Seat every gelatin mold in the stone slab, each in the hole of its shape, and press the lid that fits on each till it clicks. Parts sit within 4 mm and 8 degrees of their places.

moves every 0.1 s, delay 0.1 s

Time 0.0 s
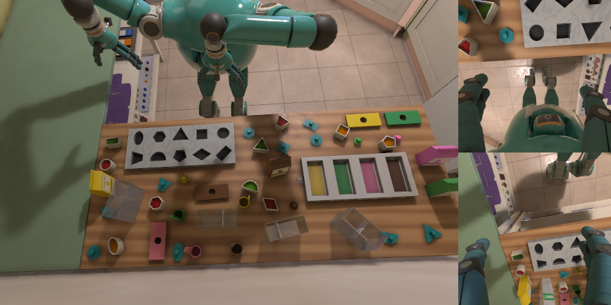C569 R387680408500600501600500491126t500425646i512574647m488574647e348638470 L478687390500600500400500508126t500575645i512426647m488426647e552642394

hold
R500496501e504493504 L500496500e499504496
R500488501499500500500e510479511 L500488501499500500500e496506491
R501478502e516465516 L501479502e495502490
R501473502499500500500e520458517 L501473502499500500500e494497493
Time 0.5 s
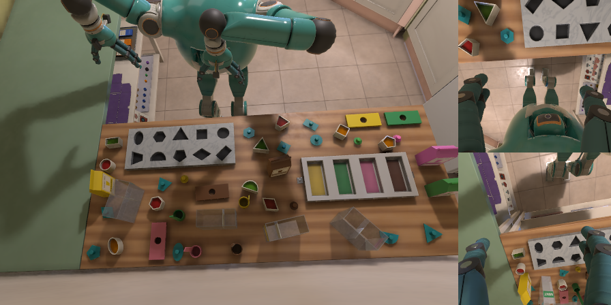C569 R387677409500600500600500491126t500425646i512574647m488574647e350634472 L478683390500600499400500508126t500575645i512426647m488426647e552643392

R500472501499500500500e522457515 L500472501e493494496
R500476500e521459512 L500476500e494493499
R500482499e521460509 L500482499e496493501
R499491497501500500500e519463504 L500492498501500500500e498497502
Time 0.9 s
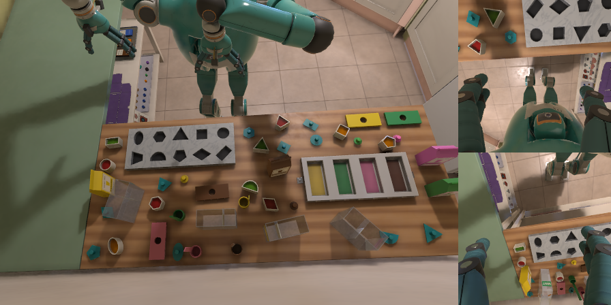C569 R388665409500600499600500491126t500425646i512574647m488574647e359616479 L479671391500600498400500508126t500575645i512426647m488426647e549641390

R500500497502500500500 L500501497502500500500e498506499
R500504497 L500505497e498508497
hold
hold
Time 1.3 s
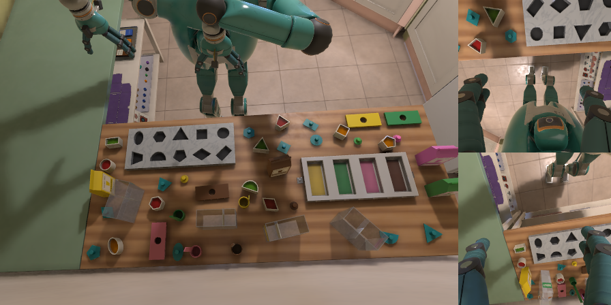C569 R387665408500600501600501491126t500425646i512574647m488574647e364606479 L479672390500600501400500508126t500575645i512426647m488426647e548642390

R500497502
L501499500t500494500i500506500m500506500
L503503496500501500500t500488500i500512500m500512500
L507509492500503500500t500488500i500512500m500512500e509499503
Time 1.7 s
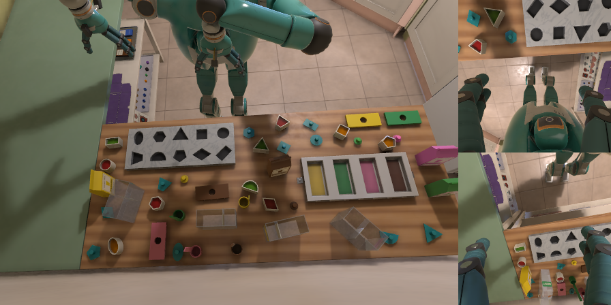C569 R387665409500600500600500491126t500425646i512574647m488574647e364607479 L479671390500600500400500509125t500572646i512430647m488430647e548642390

L512515487500505500500t500490500i500511500m500511500e518496507
L517520482500507500500t500493500i500511500m500511500e524495510
L522526476499510500500t500495500i500511500m500511500e525499510
L525531472499512500500t500495500i500511500m500511500e526510507
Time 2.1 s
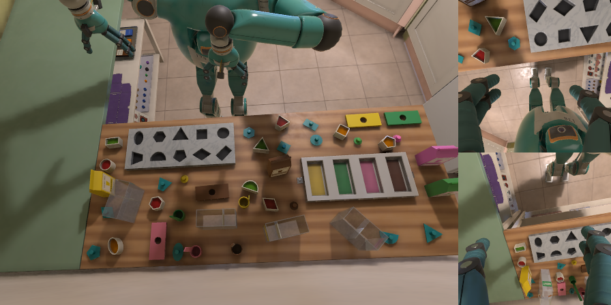C569 R387665408500600500600500491126t500425646i512574647m488574647e364607479 L485678383500600500401500517098t500559646i512444647m488444647e555641393

L527534470500512500500t500494500i500511500m500511500
L528536469500512500500t500492500i500504500m500504500
L528537468500513500500t500492500i500504500m500504500
L528537469499513500500t500491500
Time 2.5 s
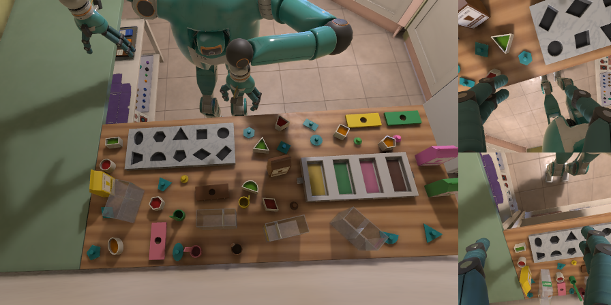C569 R387665408500600500600500491126t500425646i512574647m488574647e364607479 L497693370500600500406500535080t500552646i512454647m488454647e565648395

L527537470499512500500t500498500i500505500m500505500
L526539471500512500500t500503500i500501500m500501500
L524540473500513499500t500498500i500501500m500501500
L521539476499512499500t500492499i500506499m500506499
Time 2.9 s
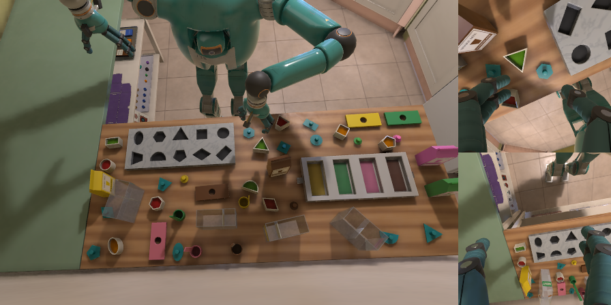C569 R387665408500600500600500491126t500425646i512574647m488574647e364607479 L508710357500600500414500552074t500549646i512457647m488457647e572658397

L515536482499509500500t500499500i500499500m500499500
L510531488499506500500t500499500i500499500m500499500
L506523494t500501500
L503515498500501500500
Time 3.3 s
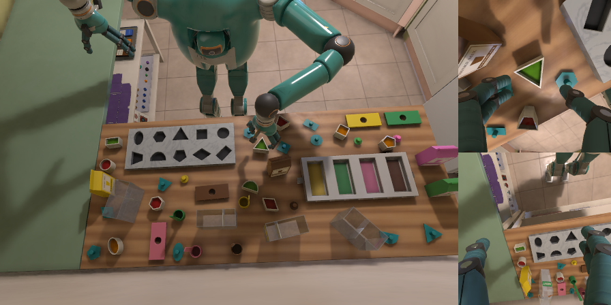C569 R387665408500600500600500491126t500425646i512574647m488574647e364607479 L514725350500600500421501562070t500545646i512458647m488458647e574666397

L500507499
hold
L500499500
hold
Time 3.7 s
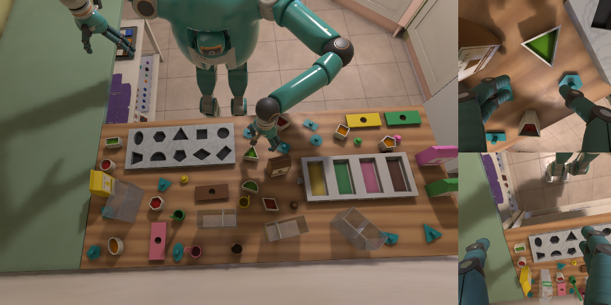C569 R387665408500600500600500491126t500425646i512574647m488574647e364607479 L515728350500600500422500562070t500544646i512458647m488458647e574668397

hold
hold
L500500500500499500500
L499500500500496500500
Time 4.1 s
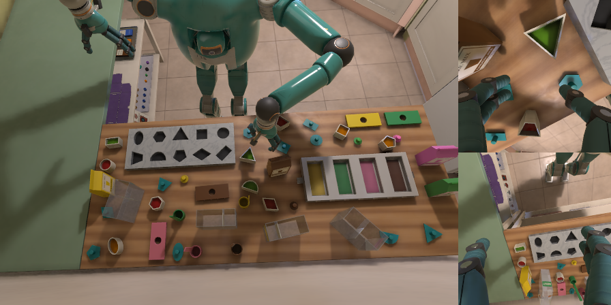C569 R387665408500600500600500491126t500425646i512574647m488574647e364607479 L515727350500600500421500562070t500544646i512458647m488457647e574667397

L499499500500493500500
L499499499500490500500
L498498499500487500500
L498498499500485500500
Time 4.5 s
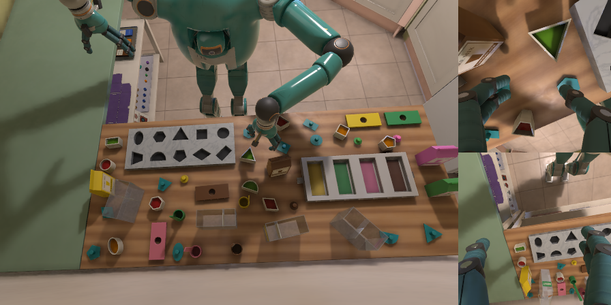C569 R387665408500600500600500491126t500425646i512574647m488574647e364607479 L514727350500600500415500552070t500544646i512458647m488457647e574667397

L498498499500483500500
L498499499500482500500
L497498499499481500500
L497498498499481500500
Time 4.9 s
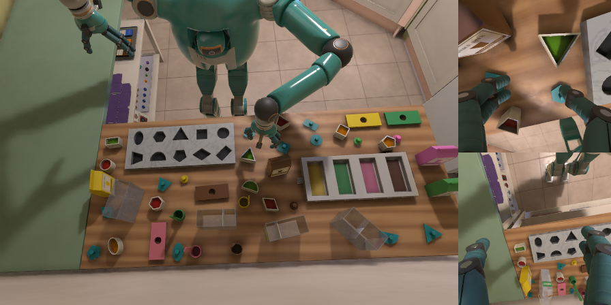C569 R387665408500600500600500491126t500425646i512574647m488574647e364607479 L514727350500600500404500529070t500544646i512458647m488457647e573667396

L497498498500482500500
L497498499500482500500
L497498499500482500500
L497498498500482500500
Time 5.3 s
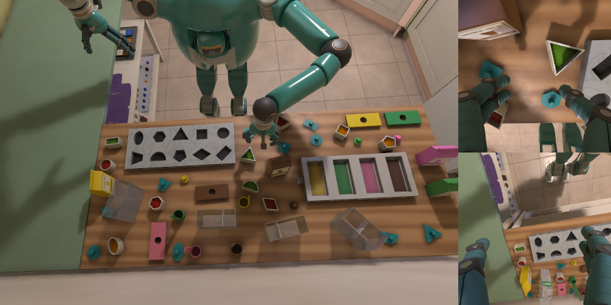C569 R387665408500600500600500491126t500425646i512574647m488574647e364607479 L512726349500600499400500501070t500544646i512457647m488457647e572667396

L497497498500481500500
L496497498500481500500
L496497497500482500500
L496498497500482500500
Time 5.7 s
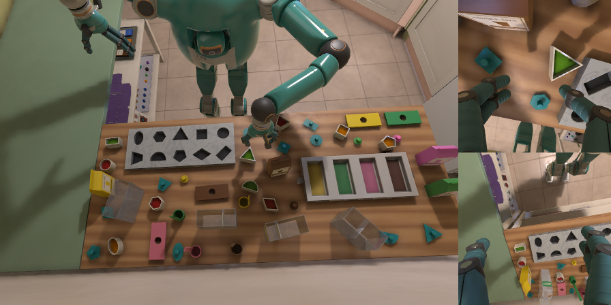C569 R387665408500600500600500491126t500425646i512574647m488574647e364607479 L511724348500600500404500474070t500544646i512457647m488457647e570667395

L495498497500481500500
L494498497500481500500
L494498496500482500500
L494498496500482500500
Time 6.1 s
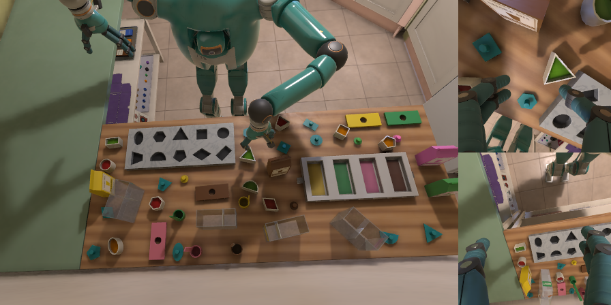C569 R387665408500600500600500491126t500425646i512574647m488574647e364607479 L509723346500600500415500448070t500544646i512457647m488457647e568667393

L494498496500482500500
L494499496499482500500
L493500495499482500500
L493501495500481500500
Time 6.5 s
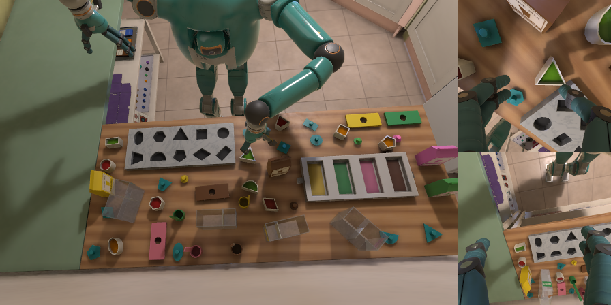C569 R387665408500600500600500491126t500425646i512574647m488574647e364607479 L506723345500600499432500427070t500544646i512457647m488457647e566667392

L493502495500481500500
L494503496500482500500e493498497
L494504496500483500500
L494505496500483500500
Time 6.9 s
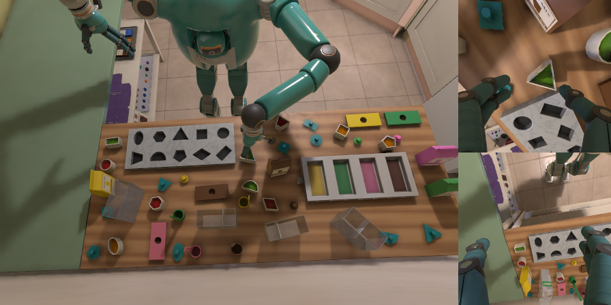C569 R387664408500600500600500491126t500425646i512574647m488574647e364607479 L503724342500600500454500411070t500544646i512457647m488457647e562667390

L495506496500485500500
L496506496500488500500
L497507498500492500500
L498508499500495500500
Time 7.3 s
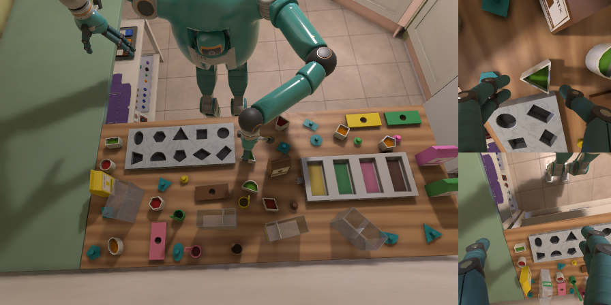C569 R387665408500600500600500491126t500425646i512574647m488574647e364607479 L501727341500600500475500403070t500544646i512457647m488457647e559668389

L499506500500497500500
hold
L500500500
hold
L500500499t500496500i500504500m500504500
L500505498t500495500i500505500m500505500
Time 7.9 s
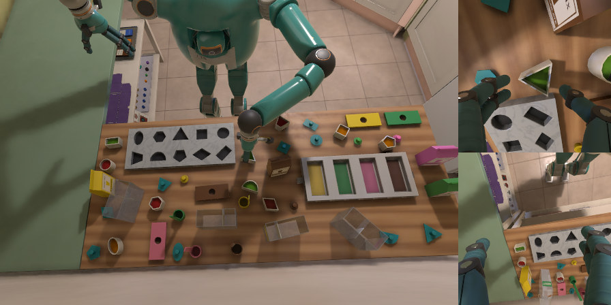C569 R387665408500600500600500491126t500425646i512574647m488574647e364607479 L501728341500600500477500403070t500544646i512457647m488457647e559669389

L499511497
L499516498t500495500i500505500m500505500
L499517498t500495500i500505500m500505500
L500516499t500495500i500505500m500505500
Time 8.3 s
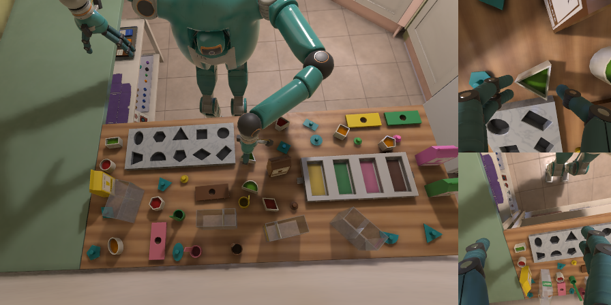C569 R387665408500600500600500491126t500425646i512574647m488574647e364607479 L500732340500600500477500403060t500539646i512462647m488462647e558671388

L500513500t500495500i500505500m500505500
L500508500t500495500i500505500m500505500
L500505500t500495500i500505500m500505500
Lt500494500i500505500m500505500
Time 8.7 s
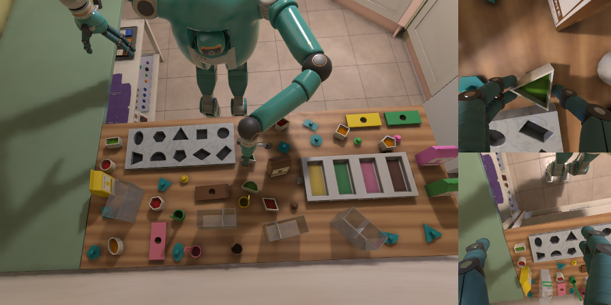C569 R387665408500600500600500491126t500425646i512574647m488574647e364607479 L500738339500600500477500403049t500533646i512468647m488468647e558674388

L500501500t500494500i500505500m500505500
Lt500498500i500506500m500506500
Lt500500499i500501500m500506500
Lm500506499
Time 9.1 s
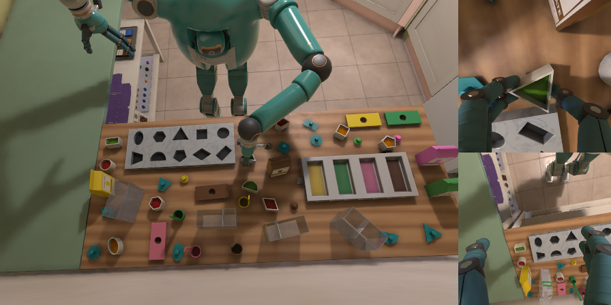C569 R387665408500600500600500491126t500425646i512574647m488574647e364607479 L500738339500600500477500403040t500529646i512472647m488472647e558674388

Lm500507499
Rt500504500i500496500m500496500 L500499500t500499500
R499502498500498500500t500512500i500488500m500488500 L500495500t500499500
R497504495500496500500e491506493 L500489500m500506500
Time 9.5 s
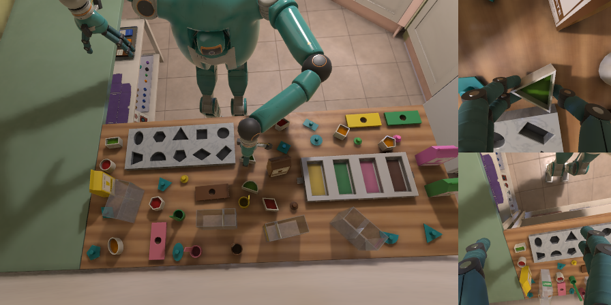C569 R387665408500600500600500492126t500427646i512571647m488571647e364607479 L500738339500600500477500403041t500532646i512472647m488476647e558674388

R495508492500493500500t500510499i500489499m500489499e484511488 L498482500t500499500
R493511489500490500500t500507499i500490499m500490499e481514485 L496477501m500506500
R491514484500486500500t500506500i500489500m500489500e480517481 L488473505500499500500m500504499
R489518481500484500500t500506500i500488500m500488500e481518478 L479473509t500493499i500505499m500506498
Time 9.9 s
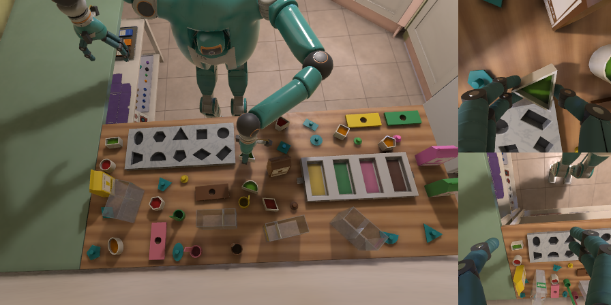C569 R385669403499600501600501507096t500441645i512555646m488555646e357612472 L498728340500600500478500402040t500533646i512472647m488478648e557669388

R487520480500482500500t500506500i500487500m500487500e487514480 L469474512500498499500t500487496i500510497m500510496
R487520479499481500500t500508500i500488500m500488500 L461475515500496499500t500482495i500513496m500513495
R487521478499481500500t500508500i500495500m500495500 L456480518500495500500i500512497
R487521478499482500500t500509500i500495500m500495500 L454484518500495500500m500513496
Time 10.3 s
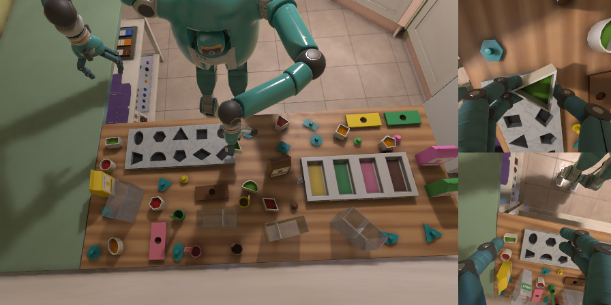C569 R380677395500600501595500531077t500448645i512542646m488542646e353616466 L485719345501600500482500402037t500531645i512474646m488480647e550665386

R488521479500481500500t500509500i500496500m500496500 L453488518500494500500
R488521479500481500500t500509500 L452492519501494500500
R488521479499481500500t500501500i500496500m500496500e498509482 L452495520501494500500
R488520480499481500500t500512499i500488499m500488499e495513482 L451498519500494500500
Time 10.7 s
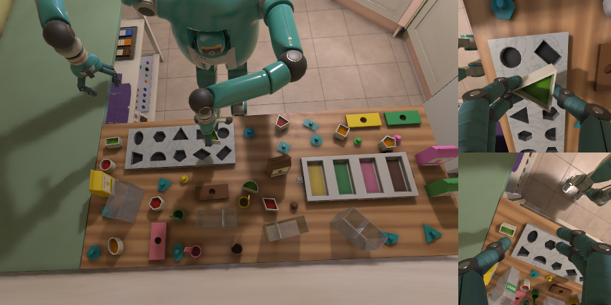C569 R375686386500600501583500556063t500458646i512538647m488538647e354618458 L464715353501600500490501400037t500531645i512475646m488480647e535663383

R488521481499481500500t500503500i500498500m500498500e497512481 L452502519500495500500
R488522480499481500500t500513498i500493499m500493499e500509482 L453508519500495500500
R488523479499481500500t500498500i500506500m500506500e503509479 L456513518500496500500t500486497i500509498m500511497
R488524479500481500500e501513480 L460518516500497500500t500489497i500508498m500509497
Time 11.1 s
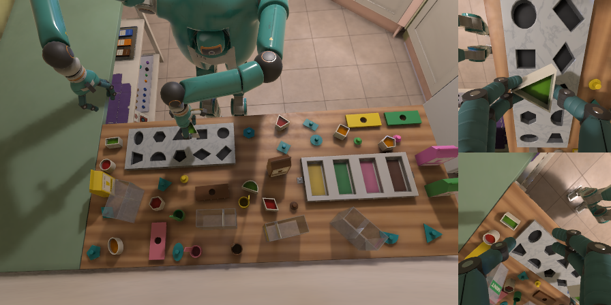C569 R370695377500600500564500577048t500467645i512532646m488532646e354623450 L444716361501600500498500400037t500531645i512475646m488480647e517663383

R488526480500481500500t500494501e499517479 L468521512500498500500
R489524481499481500500e500515481 L477519509
R491523483499481500500e502512484 L487518506500499501500
R492523485499481501500 L495515503
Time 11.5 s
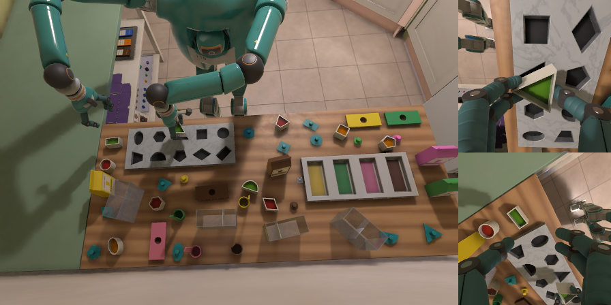C569 R365706369500600501539499592058t500462645i512537646m488537646e354629441 L431725365502600501501501400037t500531645i512474646m488480647e503667385

R493522486499481501500 L499508500
R493522488500482500500
R493522489500482500500
R494523490499482500500
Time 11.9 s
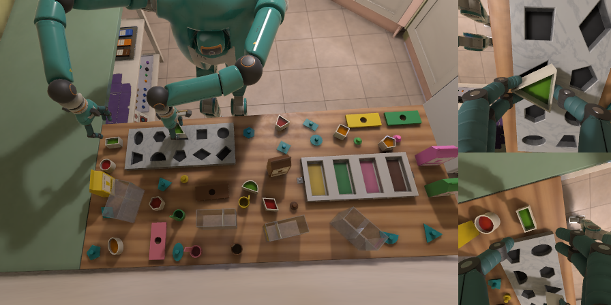C569 R362716363500600501512499599059t500462646i512537646m488537646e356634434 L430728366501600501501501400037t500531645i512474646m488480647e502669386

R496523492499484500500
R496522494500488500500
R497519496500492500500e498514493
R499515497500496500500e496513497
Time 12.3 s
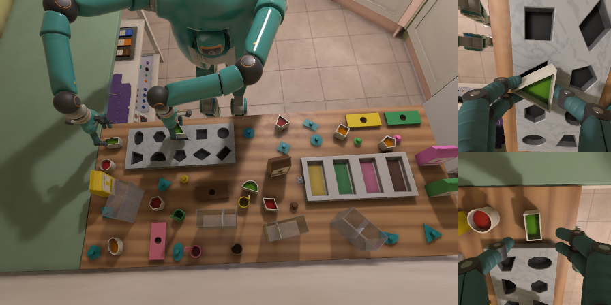C569 R361726359500600501491499600059t500462646i512538646m488538646e357639429 L430728366501600501501501400037t500531645i512474646m488480647e502669386

R499509499
R500502499499500500500
R500500500
hold
